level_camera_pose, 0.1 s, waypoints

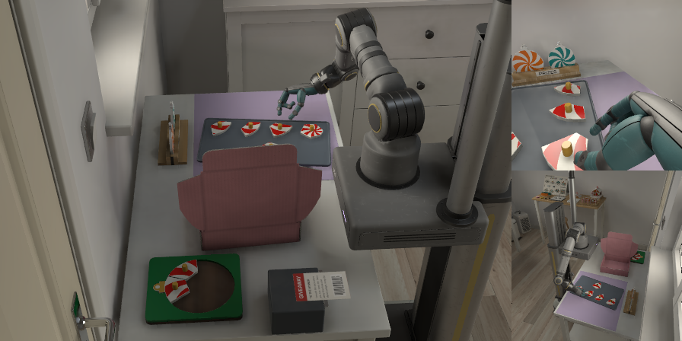R 81 1157 1654, -41 69 -60, -82 0 57, 14, tips 13 21 105, 13 58 106, 5 36 62. Base. Camera 1200, 0 64 77, 100 1 0
R520789663459569440418500557014t500500500i500500500m500500500 B500500500

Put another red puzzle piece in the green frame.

R516794657459569441418500557014
